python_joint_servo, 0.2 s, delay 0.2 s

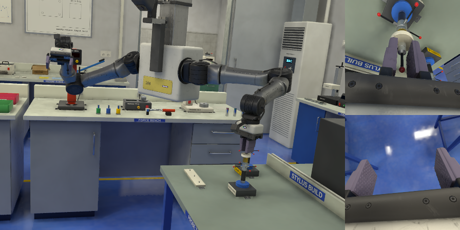R joints 46 49 -13 120 -96 82 -4, 504 -255 1203, 52 64 -57, 79 -61 4, 94. L joints 84 113 -97 109 88 -77 163, 237 641 980, 0 -1 -100, -23 -97 1, 18. Torso joints 359. Base. Camera 1478 1315 1384, -74 -64 -21, -66 75 8
right.servo_j([0.808, 0.857, -0.228, 2.099, -1.682, 1.430, -0.071])
right.gripper.move(0.094)
left.servo_j([1.464, 1.971, -1.694, 1.909, 1.541, -1.351, 2.846])
left.gripper.move(0.018)
torso.move(0.359)
base.move(0.000, 0.000, 0.000)

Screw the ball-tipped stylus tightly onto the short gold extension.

left.servo_j([1.463, 1.970, -1.693, 1.910, 1.538, -1.352, 2.271])
left.gripper.move(0.000)
